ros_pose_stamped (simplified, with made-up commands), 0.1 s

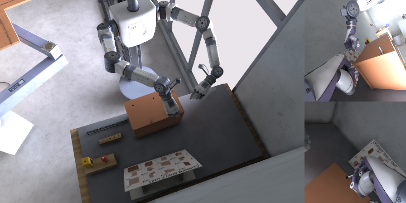R 763 -92 265, -1 0 -100, 99 11 -1, 0, tips 17 35 106, 18 57 108, 7 43 71, -10 41 62, -22 39 57. L 719 80 221, 12 -55 -83, -33 77 -55, 0, tips 21 -44 80, 18 -48 125, 6 -44 74, -10 -40 66, -22 -38 59. Base. Camera 1126 -419 1412, -38 20 -90, 46 89 0
right_pose: {position: {x: 0.7626, y: -0.0921, z: 0.2645}, orientation: {x: -0.669, y: -0.744, z: 0.002, w: 0.003}}
right_gripper: {position: 0.0002}
right_thumb: {thumb_x: 0.0174, thumb_y: 0.0350, thumb_z: 0.1059}
right_index: {index_x: 0.0185, index_y: 0.0568, index_z: 0.1077}
right_middle: {middle_x: 0.0067, middle_y: 0.0435, middle_z: 0.0708}
right_ring: {ring_x: -0.0098, ring_y: 0.0410, ring_z: 0.0624}
right_little: {little_x: -0.0215, little_y: 0.0392, little_z: 0.0567}
left_pose: {position: {x: 0.7190, y: 0.0797, z: 0.2213}, orientation: {x: -0.177, y: 0.940, z: -0.292, w: 0.008}}
left_gripper: {position: 0.0000}
left_thumb: {thumb_x: 0.0214, thumb_y: -0.0444, thumb_z: 0.0803}
left_index: {index_x: 0.0176, index_y: -0.0478, index_z: 0.1246}
left_middle: {middle_x: 0.0059, middle_y: -0.0435, middle_z: 0.0741}
left_ring: {ring_x: -0.0097, ring_y: -0.0402, ring_z: 0.0658}
left_little: {little_x: -0.0225, little_y: -0.0383, little_z: 0.0594}
base: {forward: 0.0000, left: 0.0000, turn_left: 0.000}

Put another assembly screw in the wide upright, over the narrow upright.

right_pose: {position: {x: 0.7615, y: -0.0923, z: 0.2595}, orientation: {x: -0.668, y: -0.744, z: 0.003, w: 0.010}}
right_thumb: {thumb_x: 0.0171, thumb_y: 0.0358, thumb_z: 0.1057}
right_index: {index_x: 0.0185, index_y: 0.0557, index_z: 0.1071}
right_middle: {middle_x: 0.0066, middle_y: 0.0434, middle_z: 0.0706}
right_ring: {ring_x: -0.0098, ring_y: 0.0412, ring_z: 0.0624}
right_little: {little_x: -0.0211, little_y: 0.0392, little_z: 0.0575}
left_pose: {position: {x: 0.7192, y: 0.0800, z: 0.2213}, orientation: {x: -0.177, y: 0.940, z: -0.292, w: 0.008}}
left_thumb: {thumb_x: 0.0213, thumb_y: -0.0445, thumb_z: 0.0804}
left_index: {index_x: 0.0173, index_y: -0.0480, index_z: 0.1243}
left_middle: {middle_x: 0.0059, middle_y: -0.0435, middle_z: 0.0742}
left_ring: {ring_x: -0.0097, ring_y: -0.0407, ring_z: 0.0666}
left_little: {little_x: -0.0221, little_y: -0.0388, little_z: 0.0598}
